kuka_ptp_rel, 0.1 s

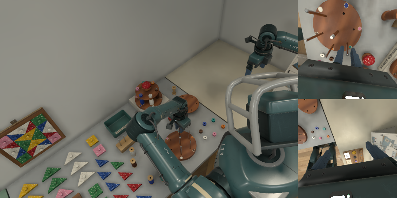R joints 31 102 -10 119 -70 103 -153, 302 -419 304, 0 0 -100, 0 -100 0, 110. L joints 107 -1 -126 89 -69 56 -12, 421 -36 83, 0 0 -100, 100 0 0, 22. Torso joints 377. Base. Camera -31 387 1089, 55 -33 -77, -63 -77 -12

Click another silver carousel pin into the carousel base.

R: PTP_REL {A1 0.16, A2 0.07, A3 -0.19, A4 0.04, A5 0.03, A6 -0.07, A7 -0.03}
L: PTP_REL {A1 0.54, A2 0.19, A3 0.46, A4 0.18, A5 0.37, A6 0.53, A7 -0.11}
